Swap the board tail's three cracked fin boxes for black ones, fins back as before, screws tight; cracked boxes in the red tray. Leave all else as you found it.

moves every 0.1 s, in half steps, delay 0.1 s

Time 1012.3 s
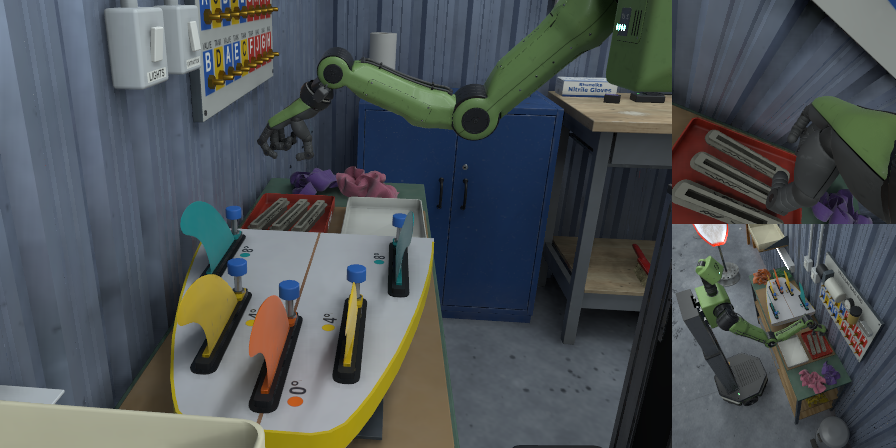C522 R476585553502600504405501532026t516519606i516575607m506544574r490540566e569556542

hold
hold
hold
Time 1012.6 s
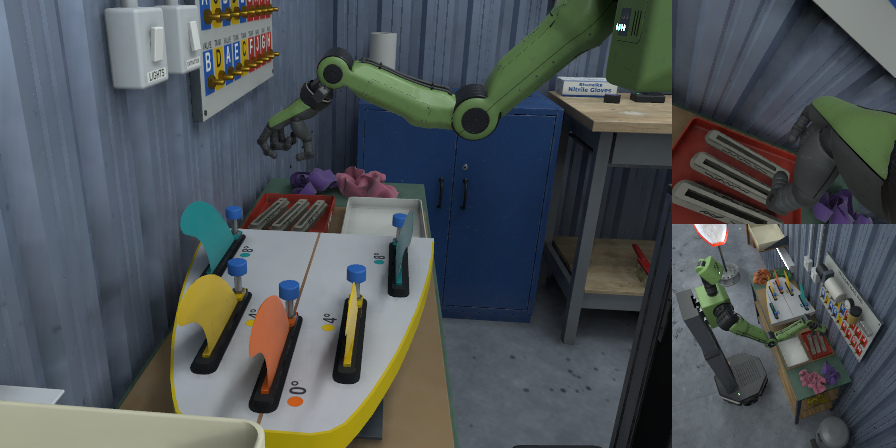C522 R476585553502600504405501532026t516519606i516575607m506544574r490540566e569556542

done
